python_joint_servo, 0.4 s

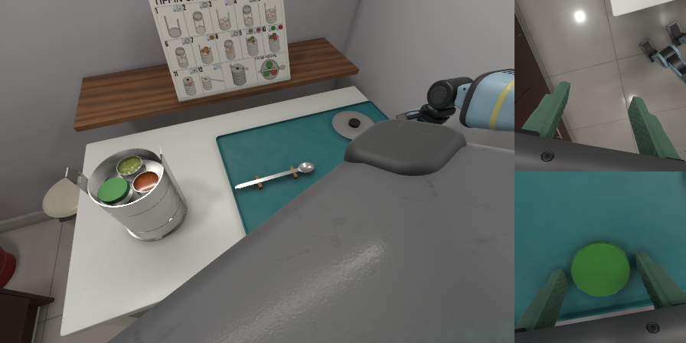R joints 132 106 -132 79 90 -64 -95, 237 -719 20, 0 1 -100, 94 -34 0, 72. L joints 122 73 -74 126 -74 107 8, 368 339 318, 0 0 -100, -74 -67 0, 62. Torso joints 428. Base. Head -39 54. Camera 159 -46 568, 46 -37 -81, -63 -78 0
right.servo_j([2.307, 1.848, -2.311, 1.387, 1.573, -1.125, -1.652])
right.gripper.move(0.072)
left.servo_j([2.134, 1.274, -1.299, 2.193, -1.289, 1.875, 0.137])
left.gripper.move(0.062)
torso.move(0.428)
base.move(0.000, 0.000, 0.000)
head.move(-0.680, 0.943)

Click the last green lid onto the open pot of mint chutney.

right.servo_j([2.307, 1.847, -2.312, 1.386, 1.574, -1.125, -1.652])
right.gripper.move(0.046)
